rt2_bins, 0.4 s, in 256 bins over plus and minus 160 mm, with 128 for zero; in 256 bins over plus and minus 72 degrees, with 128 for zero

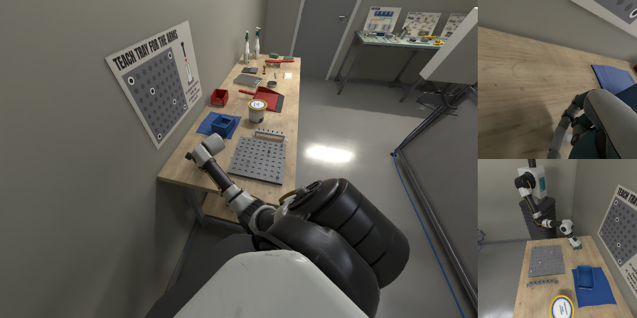R 540 -286 911, 0 -1 -100, 98 -19 1, 14, tips 17 26 106, 18 67 108, 7 44 63, -10 41 57, -22 41 51. Base. Head -43 50. Camera 49 -55 1542, 47 -43 -77, -68 -74 0

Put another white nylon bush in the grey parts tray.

0 100 124 127 128 128 167 255 128 128 128 128 128 128 128 128 128 128 129 127 128 128 128 128 128 128 128 128
